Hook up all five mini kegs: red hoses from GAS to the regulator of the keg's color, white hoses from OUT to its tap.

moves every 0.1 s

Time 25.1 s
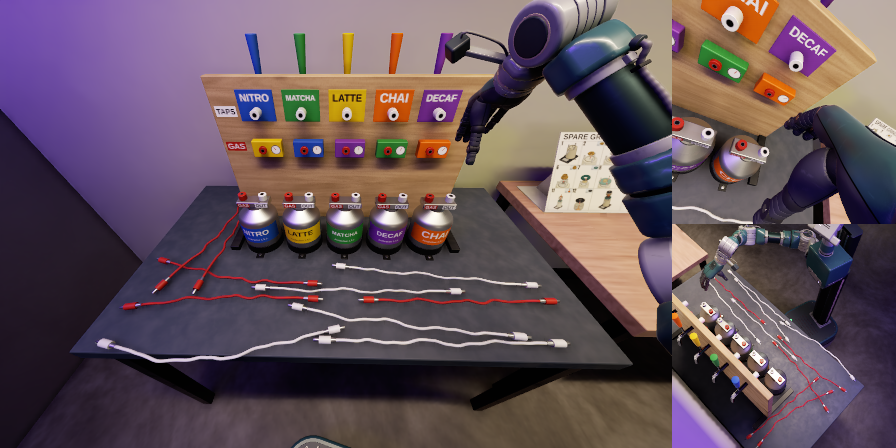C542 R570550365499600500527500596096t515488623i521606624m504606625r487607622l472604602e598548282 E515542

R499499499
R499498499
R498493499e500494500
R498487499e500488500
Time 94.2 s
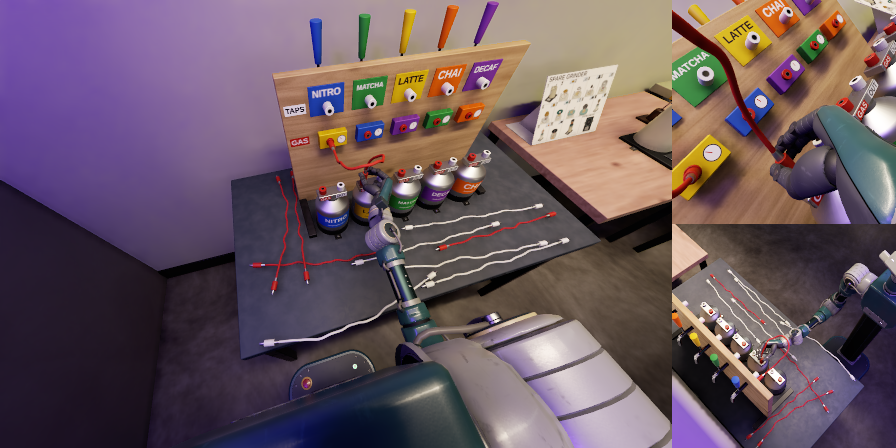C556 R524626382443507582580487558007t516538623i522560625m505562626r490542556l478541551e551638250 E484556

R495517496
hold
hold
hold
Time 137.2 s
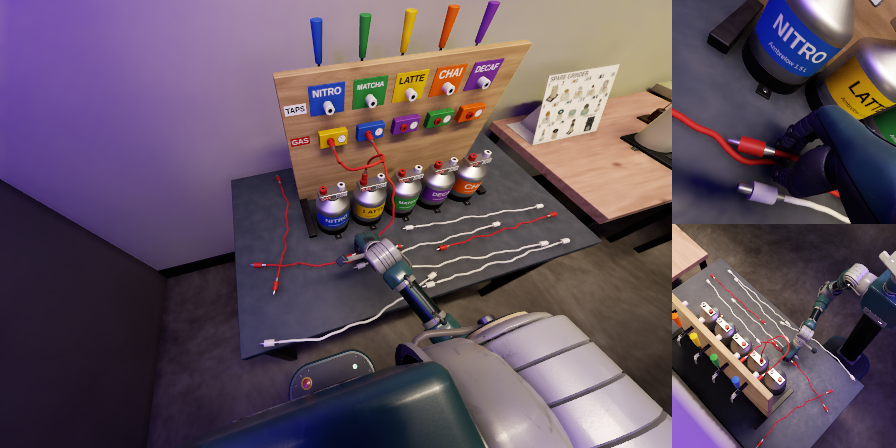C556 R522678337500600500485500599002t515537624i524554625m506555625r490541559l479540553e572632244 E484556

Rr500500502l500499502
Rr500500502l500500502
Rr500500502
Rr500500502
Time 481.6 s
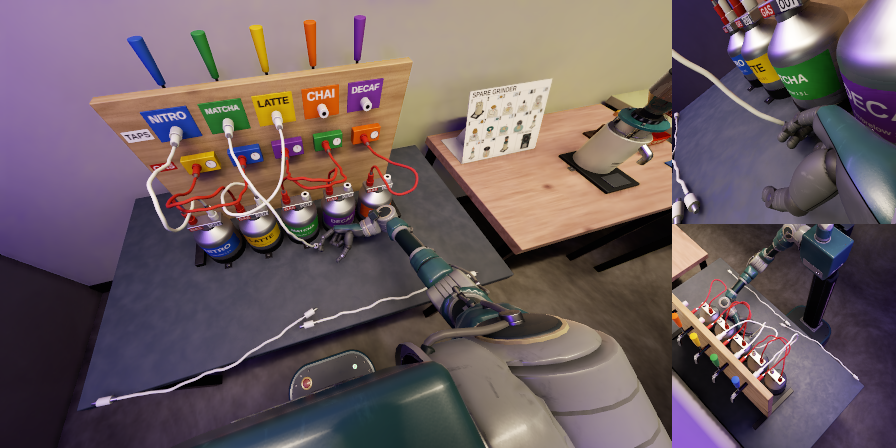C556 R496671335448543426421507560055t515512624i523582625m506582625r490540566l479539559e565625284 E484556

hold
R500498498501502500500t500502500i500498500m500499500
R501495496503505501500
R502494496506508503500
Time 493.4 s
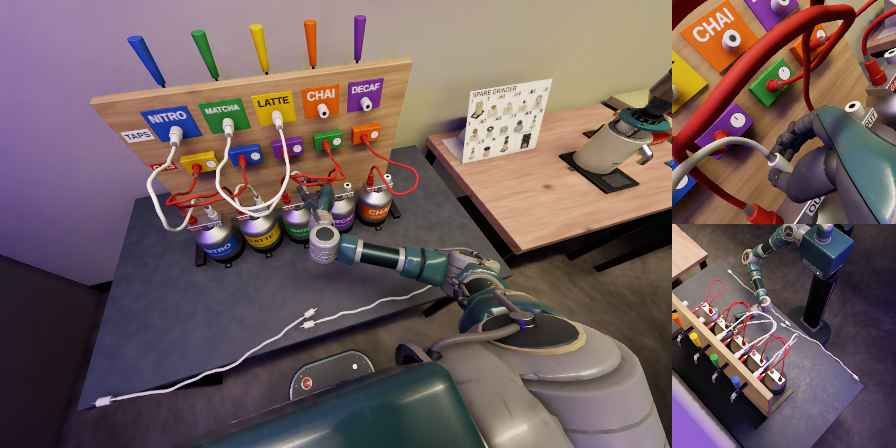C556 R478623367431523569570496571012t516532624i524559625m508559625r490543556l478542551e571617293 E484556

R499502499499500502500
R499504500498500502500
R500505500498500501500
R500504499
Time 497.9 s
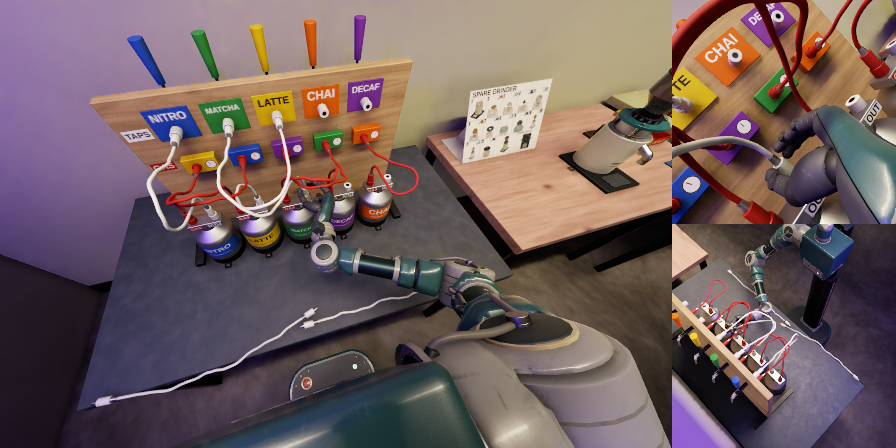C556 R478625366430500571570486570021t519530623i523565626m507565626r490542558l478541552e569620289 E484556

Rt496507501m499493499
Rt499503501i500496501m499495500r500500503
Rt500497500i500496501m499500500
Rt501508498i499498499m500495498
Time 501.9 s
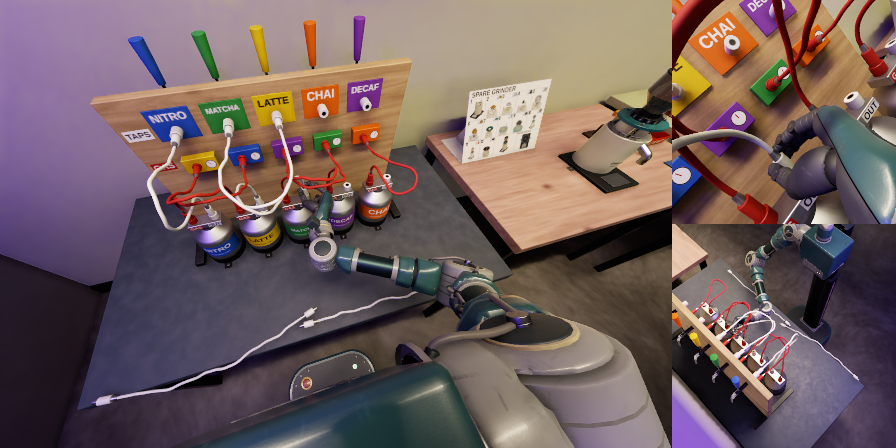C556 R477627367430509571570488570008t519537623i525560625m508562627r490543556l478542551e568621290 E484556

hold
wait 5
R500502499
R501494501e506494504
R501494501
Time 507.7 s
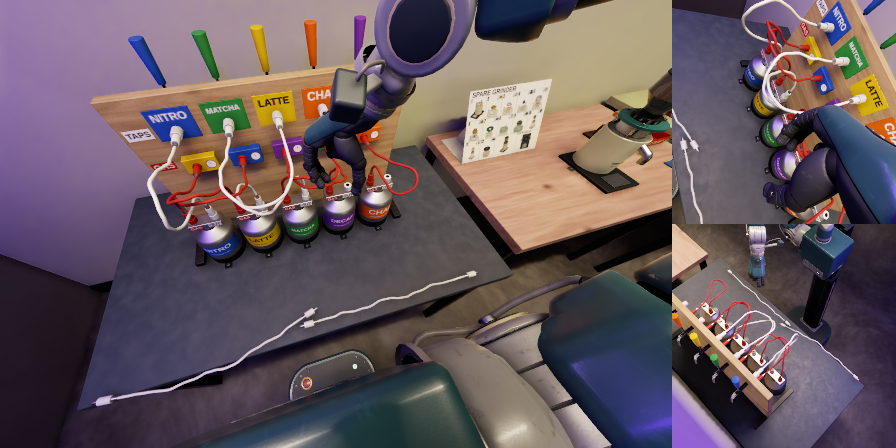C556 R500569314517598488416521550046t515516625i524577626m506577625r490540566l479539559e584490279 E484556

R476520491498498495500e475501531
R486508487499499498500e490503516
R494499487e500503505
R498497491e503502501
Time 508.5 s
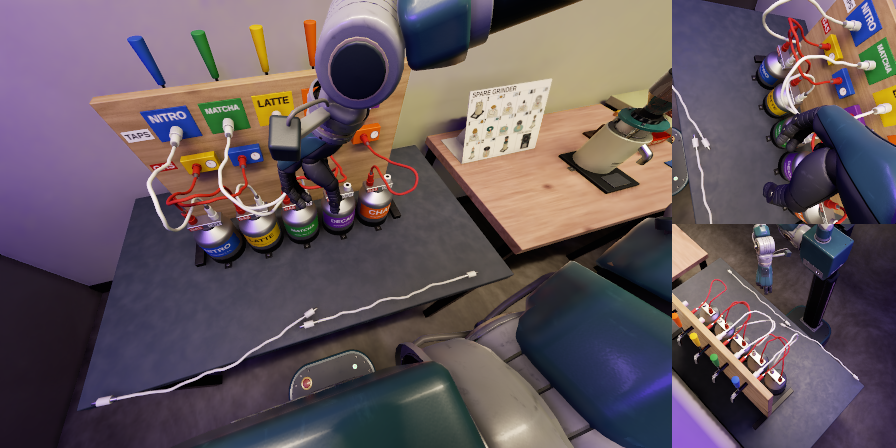C556 R493573310523596486416526548046t515516625i524577626m506577625r490540566l479539559e577490287 E484556

hold
R499499498
hold
hold
R499500498
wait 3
R502498501501501500500
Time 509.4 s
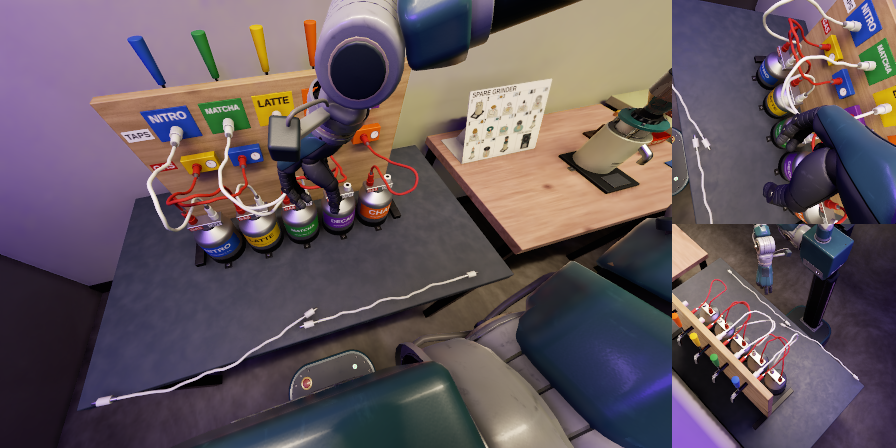C556 R493573310523597487416526548046t515516625i524577626m506577625r490540566l479539559e577490287 E484556

R507496504501503500500
R512494507502505501500
R517492510502507501500
R523492511502509501500
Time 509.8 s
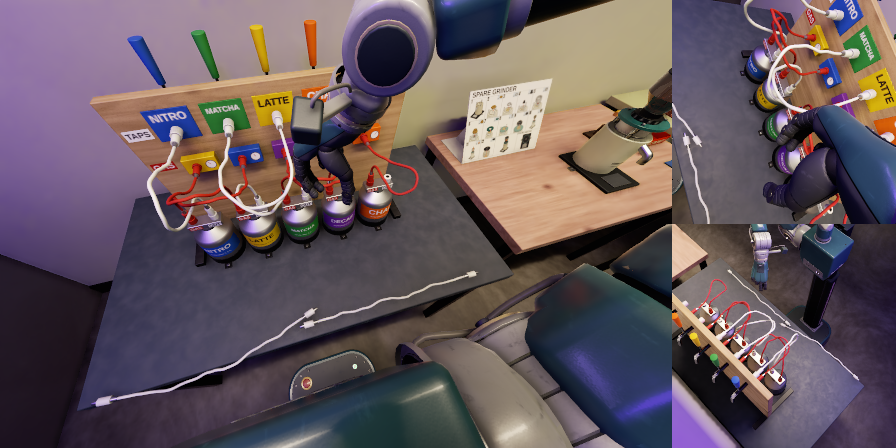C556 R499571314520597487420524556046t515516625i524577626m506577625r490540566l479539559e583492283 E484556

R527490513503510502500
R531490513503511502500
R534491512502512503500
R535493510501512504500
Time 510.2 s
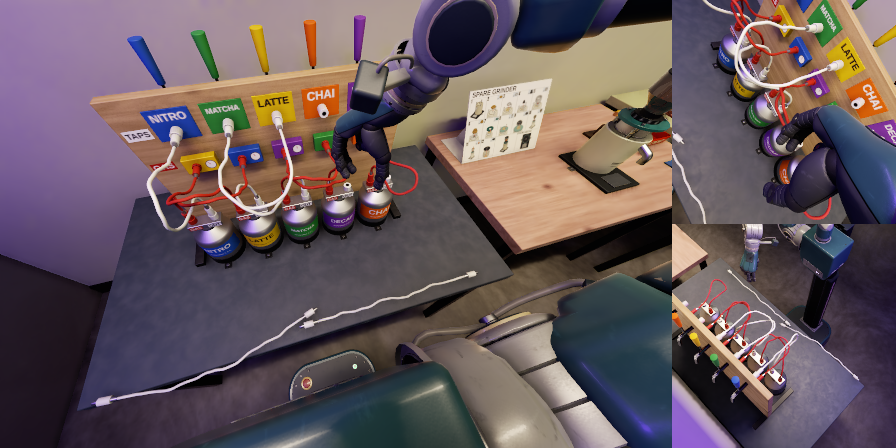C556 R513567320513598487430518569046t515516625i524577626m506577625r490540566l479539559e596499276 E484556

R536496508500512505500
R535500506499512506500e533536480
R531504504498511506500e531541484
R526507501497510506500
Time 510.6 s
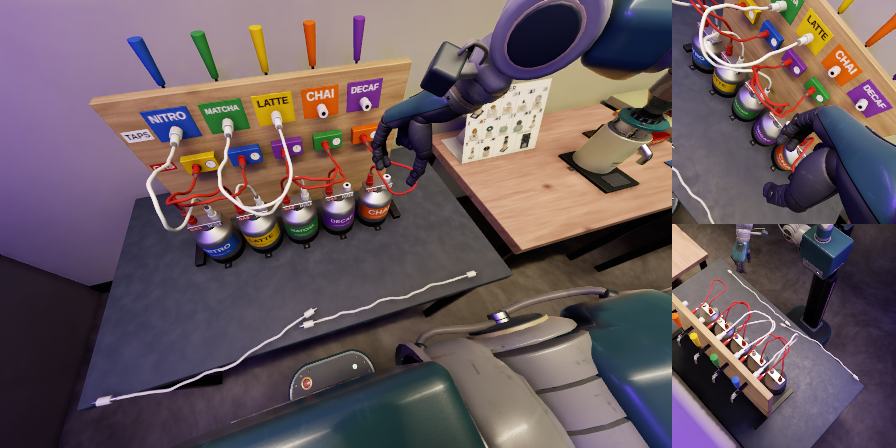C556 R526567322502599484441514579046t515516625i524577626m506577625r490540566l479539559e610515268 E484556

R520512499496508507500
R512515498495505507500e519558502
R503517497494502507500e512561511
R494518496494499506500e506559517
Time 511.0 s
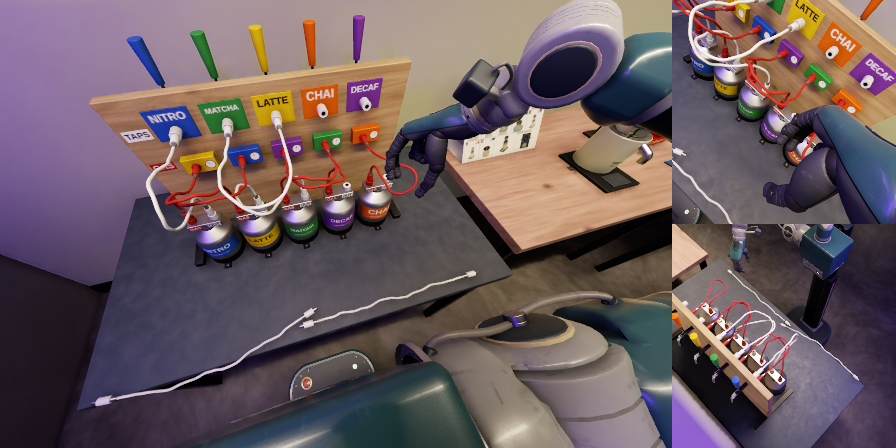C556 R532574321488596476446514583046t515516625i524577626m506577625r490540566l479539559e618539268 E484556

R485518496495496505500e498555524
R477517495496494503500e491549530
R472515494496492502500e483541534
R467510493497490500500e480532537
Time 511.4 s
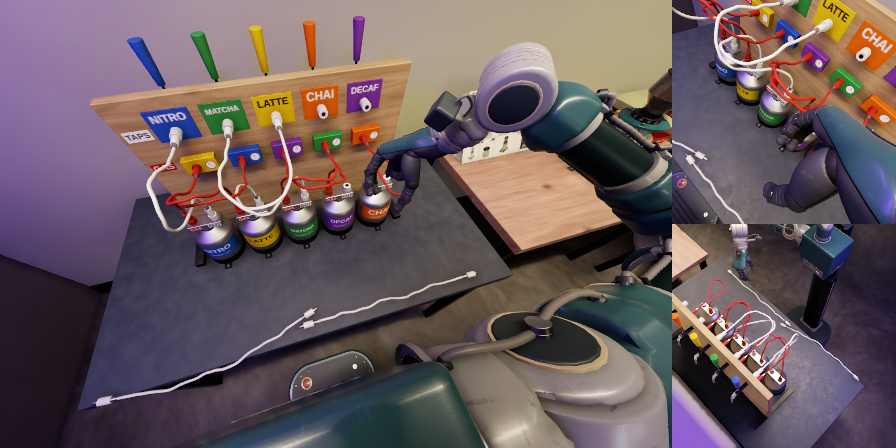C556 R522582319486594468437516576046t515516625i524577626m506577625r490540566l479539559e614562281 E484556

R466508491499489498500e476527538
R465505490501489497500e472519538
R466503489502488496500e469512537
R468502488503488494500e467505536
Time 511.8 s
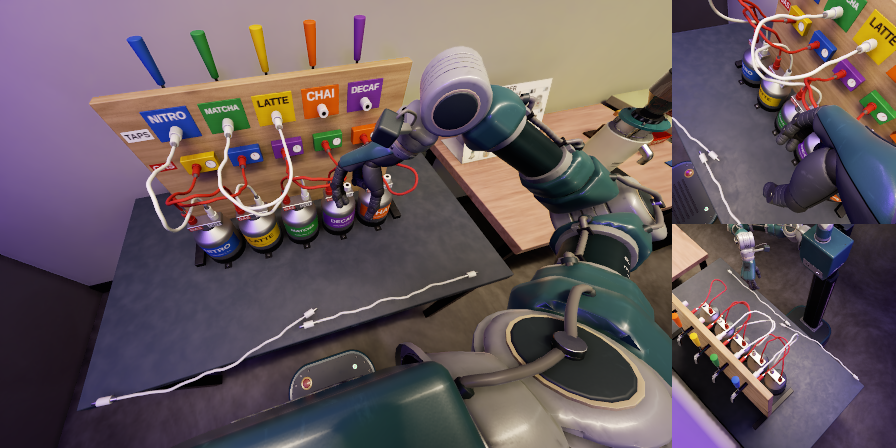C556 R508584315497595468425519564046t515516625i524577626m506577625r490540566l479539559e601571300 E484556

R470501488505489493500e468500533
R473499489506489493500e468495530
R477498490506490493500e472491525
R481498490506492494500e474491520
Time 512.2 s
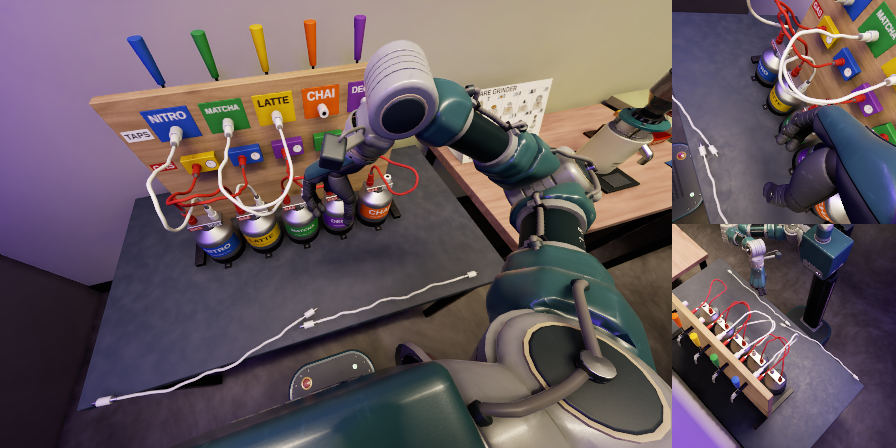C556 R498584312512597477419523553046t515516625i524577626m506577625r490540566l479539559e587569314 E484556

R484498491506493494500e477491517
R487499492506494494500e480491514
R489499494505496496500e484492510
R492499495503497497500e490493506
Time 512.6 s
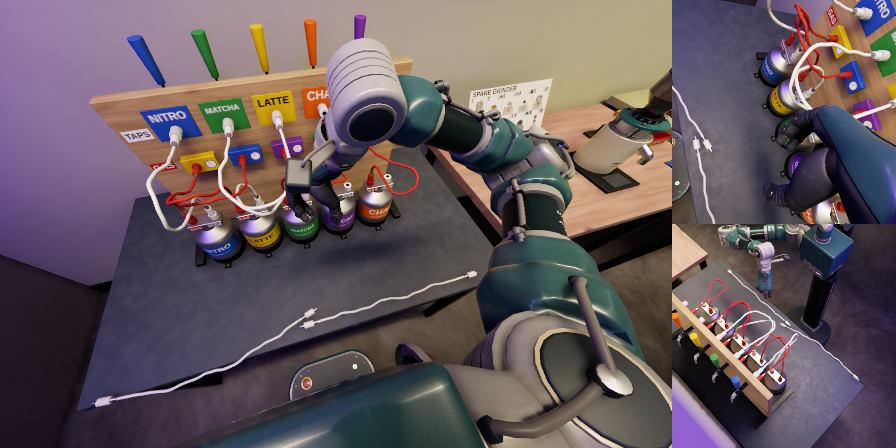C556 R493583309521597485416525549046t515516625i524577626m506577625r490540566l479539559e577565320 E484556

R496499497502498498500
R498499498
hold
hold
R499508499
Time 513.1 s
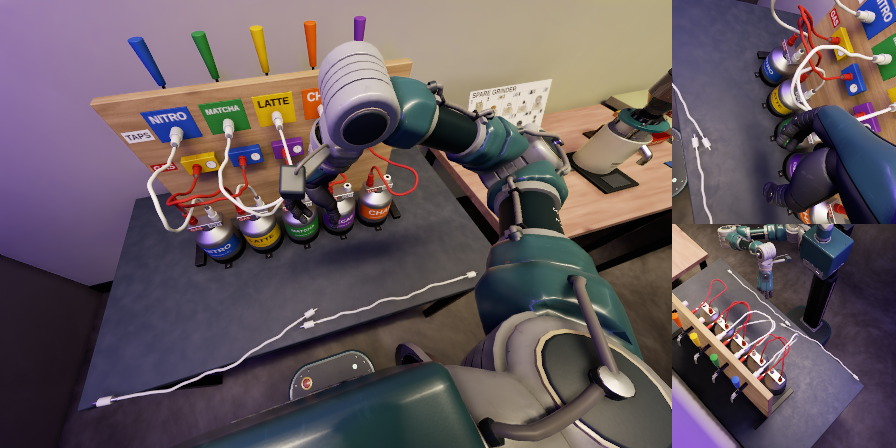C556 R493584309522597487416526548046t515516625i524577626m506577625r490540566l479539559e575564321 E484556

R499518499
R501527500
R503531502
R508526506
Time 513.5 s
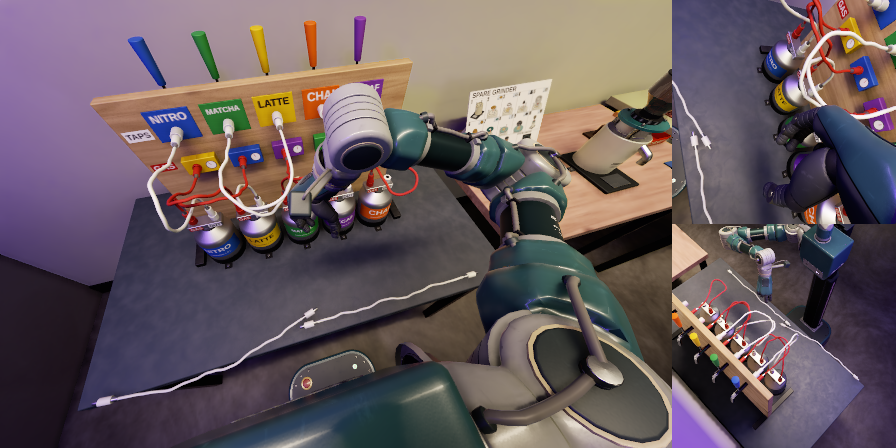C556 R493594310522597487416526548046t515516625i524577626m506577625r490540566l479539559e579570318 E484556

R513516510
R518499516500499501500
R524482521500499502500
R531469526499499503500
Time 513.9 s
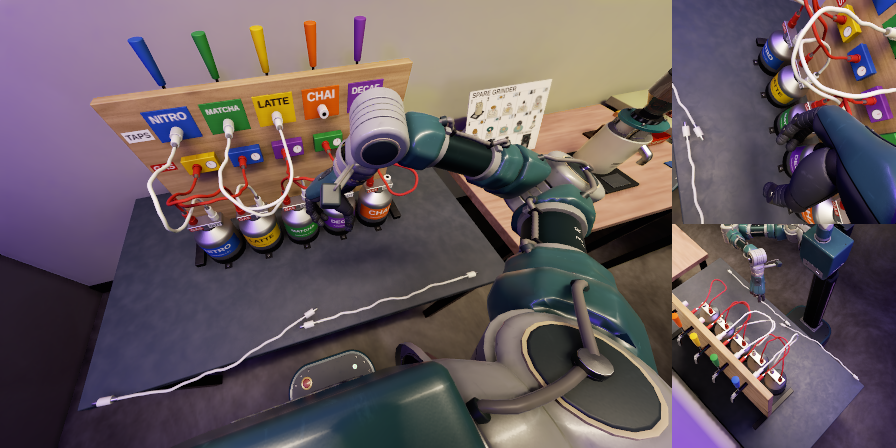C556 R501595317521597487415525547046t515516625i524577626m506577625r490540566l479539559e589570312 E484556

R537463528498498505500
R542468527497497507500
R545478525497496508500
R546494521497496508500
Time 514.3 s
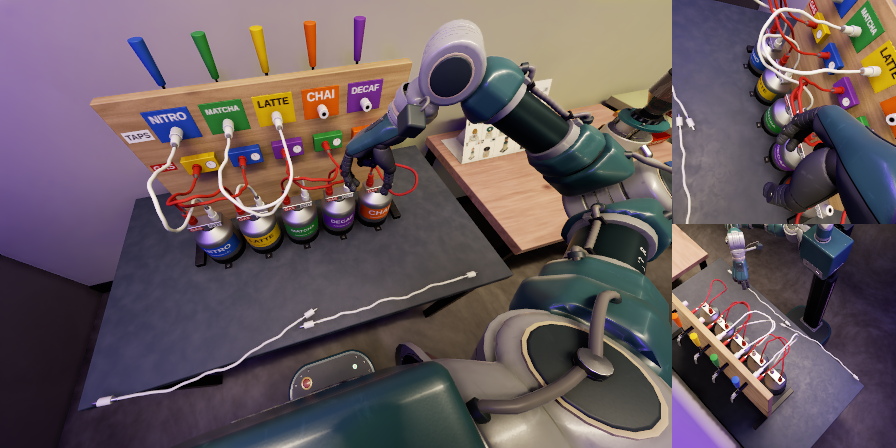C556 R519582329512598483411518542046t515516625i524577626m506577625r490540566l479539559e604563299 E484556

R546509517496496509500
R545521513496496510500
R542528510496496510500
R532525505497497508500
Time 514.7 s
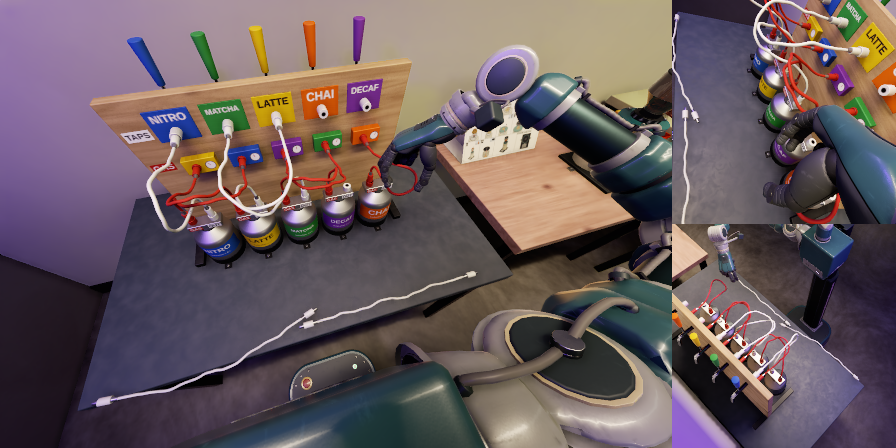C556 R538590335498597477407507536046t515516625i524577626m506577625r490540566l479539559e615558281 E484556

R521519503498498505500
R515515501499499504500
R514515500499499504500
R523524499498499506500
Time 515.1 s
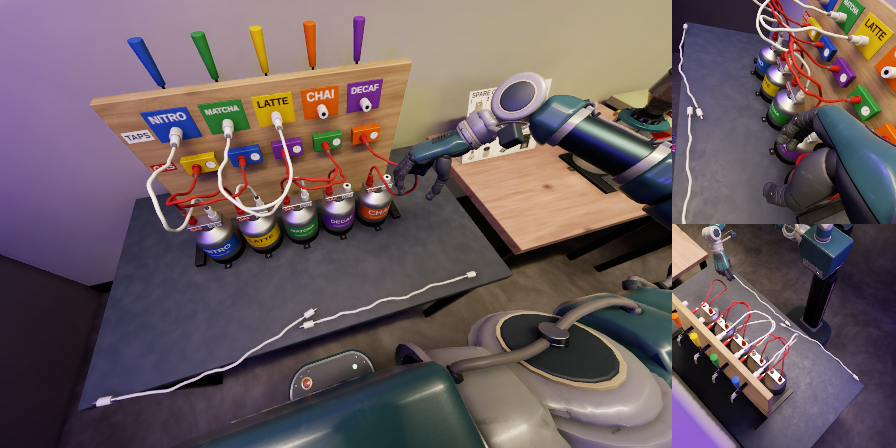C556 R547597336491596475406500534046t515516625i524577626m506577625r490540566l479539559e618554274 E484556

R534535499497499509500
R542542498497501510500
R544545496498503509500
R545545493500506506500
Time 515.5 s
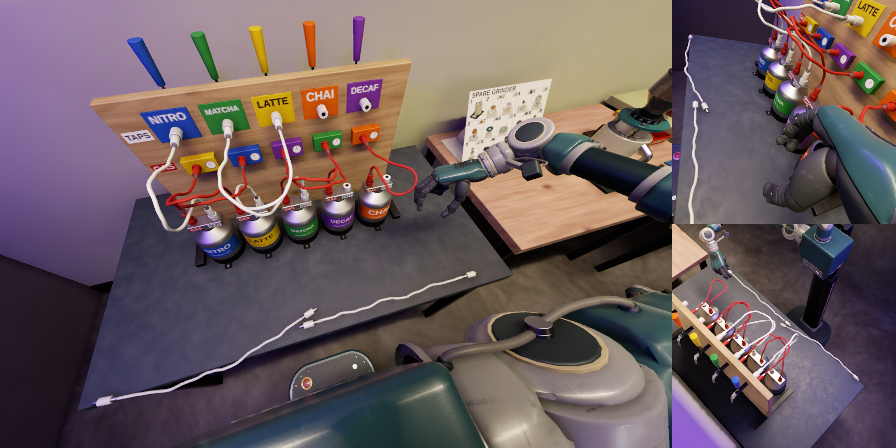C556 R563615336477593471407488536046t515516625i524577626m506577625r490540566l479539559e619550270 E484556

R546544490502509503500e503496490
R546541485503514499500
R545537483505518495500
R540532482506521491500e503484479
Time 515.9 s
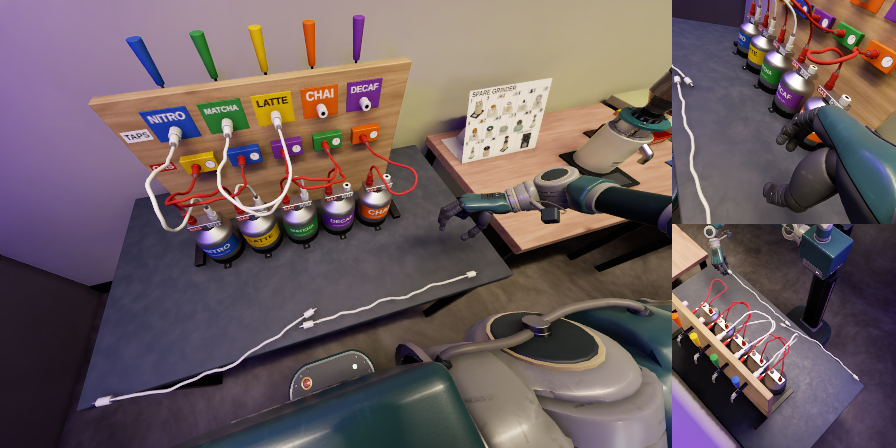C556 R583632331471594481417486554046t515516625i524577626m506577625r490540566l479539559e620545264 E484556

R534527482507522489500e504491472
R528523483507523487500e504496467
R525522484507523485500e503499467
R523523485507523484500e502503471
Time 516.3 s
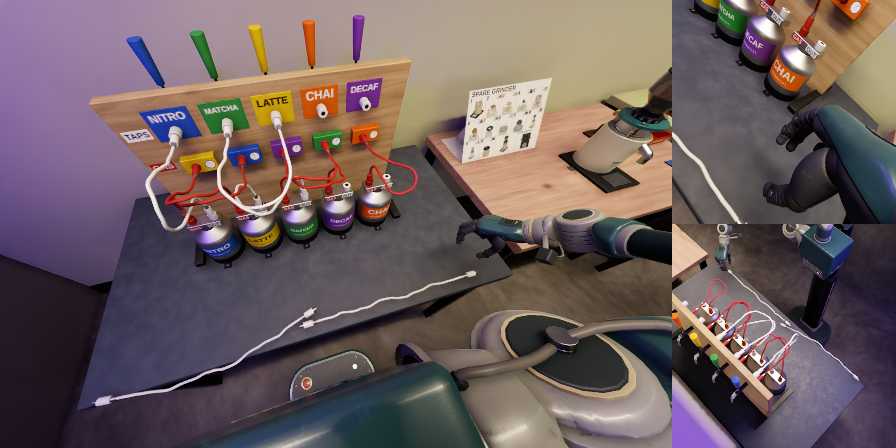C556 R597644325486599498438493578046t515516625i524577626m506577625r490540566l479539559e621542250 E484556

R522525486507523484500e502508474
R519528488506521485500e502514483
R516531491505518487500e502517494
R512532494504514490500e501521505
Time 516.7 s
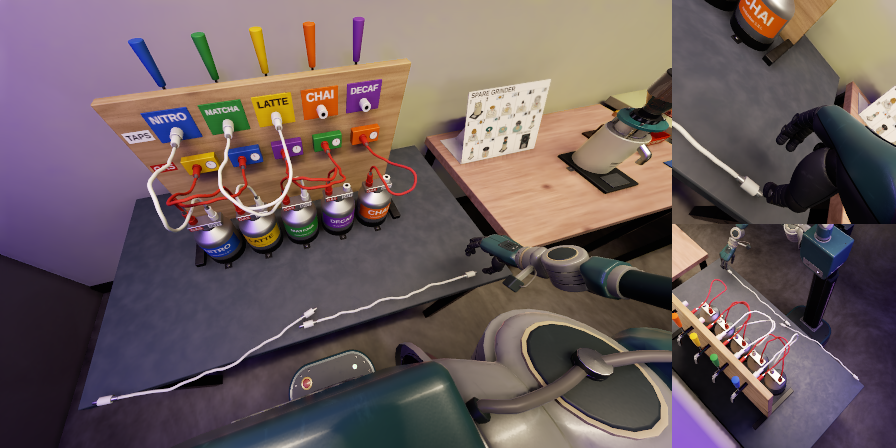C556 R607657320508599508464496593046t515516625i524577626m506577625r490540566l479539559e622547243 E484556

R509531495503510492500e502519509
R504524498502505495500e501516512
R501517500501502498500e501511513
R500510500
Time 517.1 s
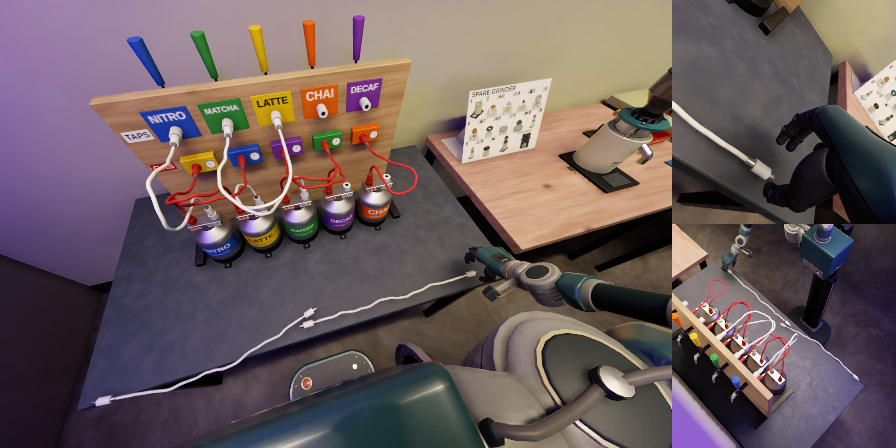C556 R610668319516598509473495596046t515516625i524577626m506577625r490540566l479539559e622553248 E484556

hold
hold
hold
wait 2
R498499501
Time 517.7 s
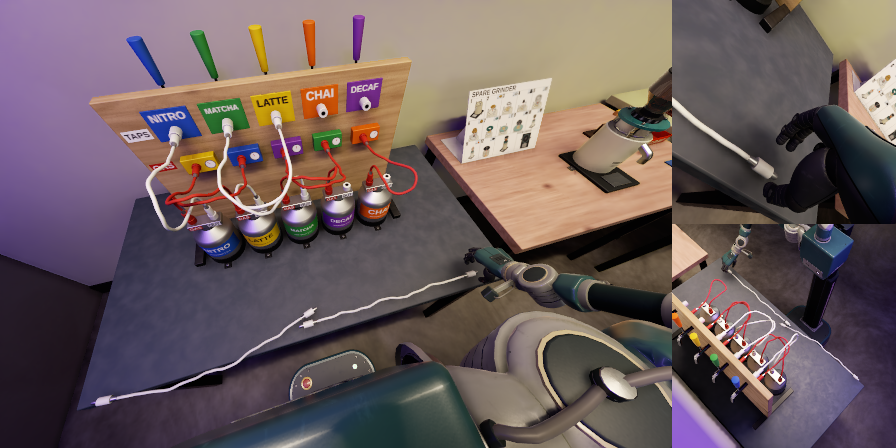C556 R610669319516598509474495596046t515516625i524577626m506577625r490540566l479539559e622553248 E484556

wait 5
R499499500
hold
hold
hold
hold
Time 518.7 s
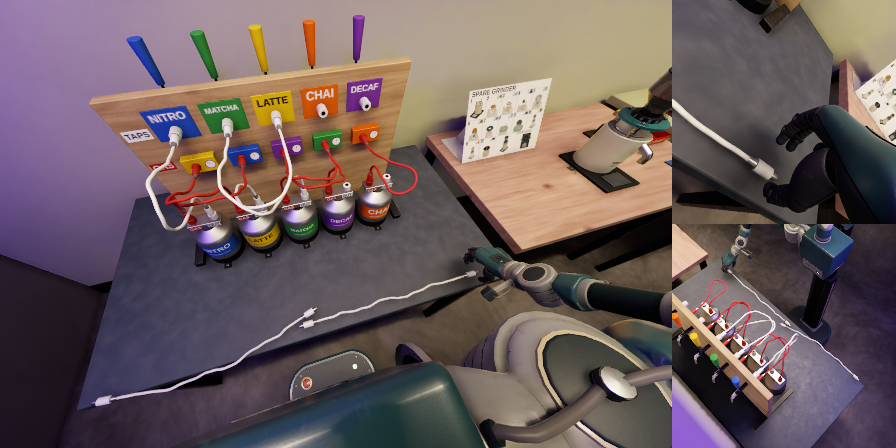C556 R610669319516598509474495596046t515516625i524577626m506577625r490540566l479539559e622553249 E484556

R499506500t500505500i500495500m500495500
R499512500t500511500i500490500m500490500e499507513
R499514501t500505499i500498499m500498499
R499513500t501518496i499491498m500492497r500501498l500500498
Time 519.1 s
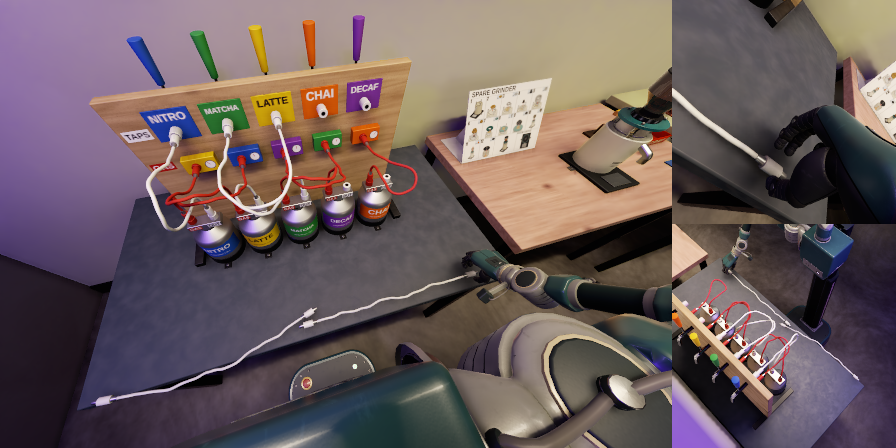C556 R610674319516598509474495596032t515524624i524571625m506571625r490540566l479539559e622556253 E484556

R499509500t500503500i500496500m500496500r499500500l500499500
R499507499t500501501i500497501m500497501l500500501
R498506499t500497502i501498501m500498502r500500501l500500501
R498505500t501513496i499494498m500494498r500500499l500501499
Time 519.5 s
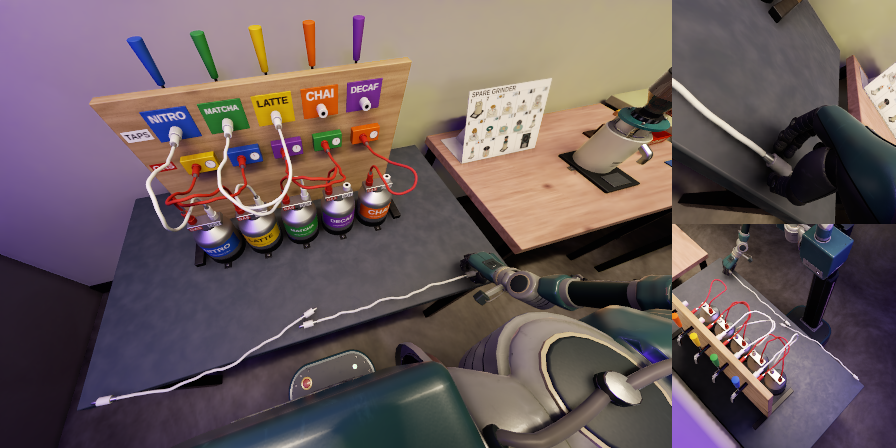C556 R610678319516598509473495596024t514527625i524566626m506566625r490540566l478539560e621557260 E484556

Rt503527491i498487496m499488495r500500497l501500497
R499502500t501500500i500501500m500501500r500500501l501500500
Rt500493502r500500501
Rt500492502i501504502m501503502l500500502
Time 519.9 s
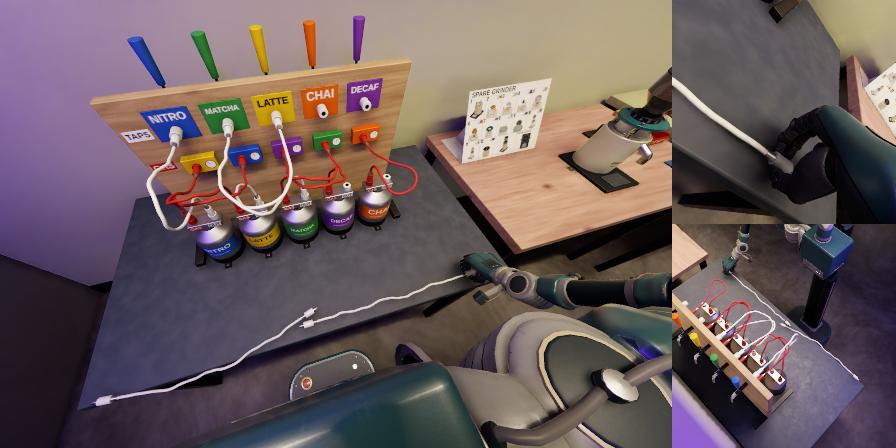C556 R610678320516598509474495596017t515533623i523564625m506565625r490540566l479539559e621557261 E484556

Rt501492502m500501501
Rt501492502
Rt501492502i501504501
Rt501498501i501499501m500497500
Rt500503500i500496500m500494499
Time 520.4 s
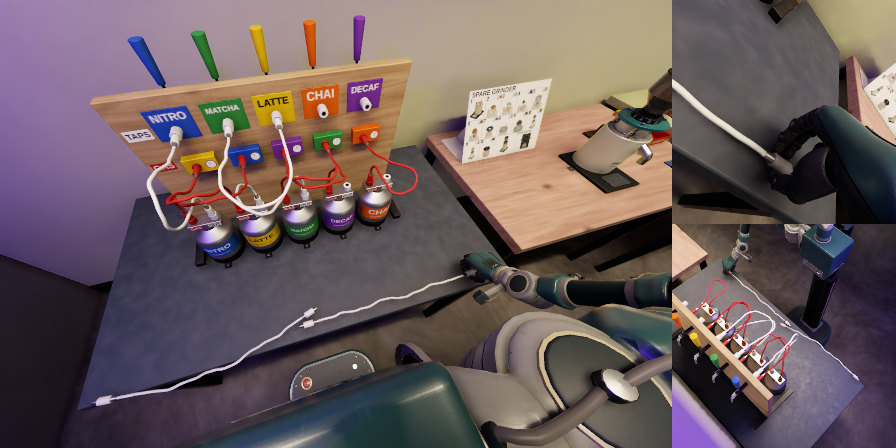C556 R610678320516598510474495596019t515530624i524564626m506565626r490540566l479539560e621556261 E484556

Rt500504500i500495500m500494500
Rt500505500i500494500m500495500
Rt501507498i499494498m500497498
Rt502522492i498488496m499490495r500500498l500500498
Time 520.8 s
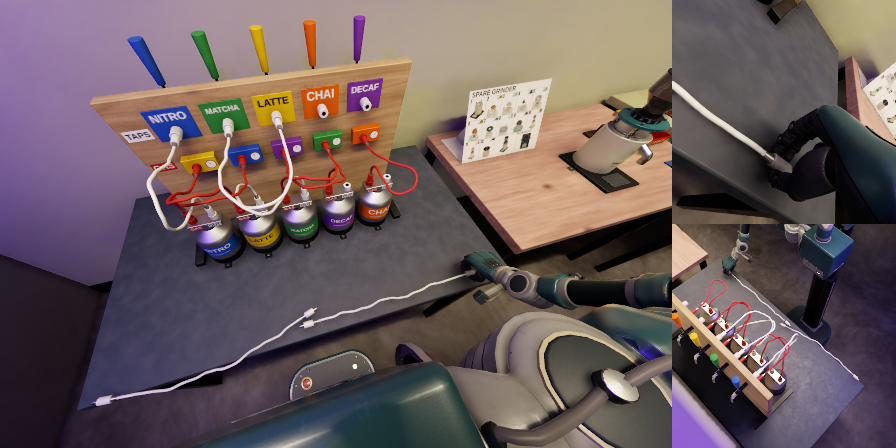C556 R610678320516598510474494596015t515532625i524562626m506561626r490540566l479539560e621557261 E484556

Rt504534484i497482492m499484491r500500497l501500497
hold
Rt505534484i497482493m499483492r500500497l501501497
Rr500500497
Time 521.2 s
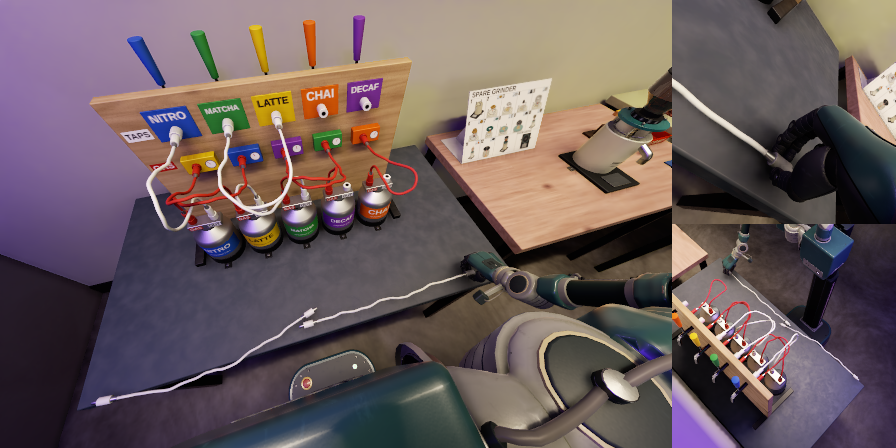C556 R610678320516598510474495596011t515534624i524560625m506560625r490540563l479539556e621557261 E484556

Rt504533484l500500498
Rt504532485m501485492r500500497l500500498
R500502498t504530486i498483494m501485493l500500498
Rt503529487i498484494m501486493r500501497l500501498
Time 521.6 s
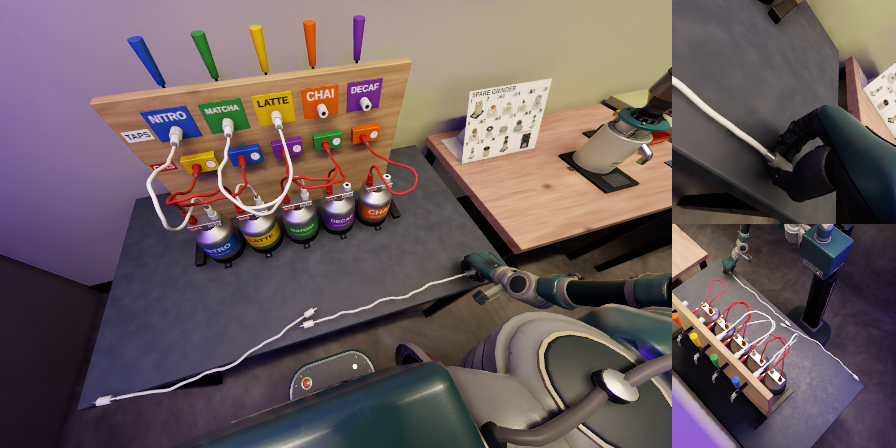C556 R610678320516598510474495596011t515534624i523560625m506560625r490540559l479540554e621557261 E484556

Rl500501498
Rt503527489i497486495m499487494r500501498
R499497497t502526489r500501499l500501499
R499491497i498486495m498488494r500501499l500501499
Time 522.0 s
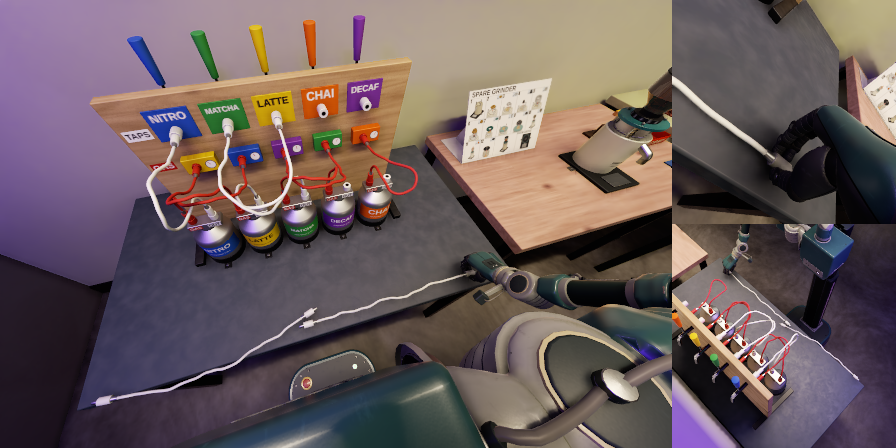C556 R610678319516598509474495596011t515534624i523561626m506560625r490541557l478541552e621556260 E484556

R499483499t502522491i499488495m499489495r500501499
R498476500499499500500t501517494i499490497m500491497r500501499
R498469501499498500500r499501499
R498464502500497500500t501519493m500491496r499501499e500476484
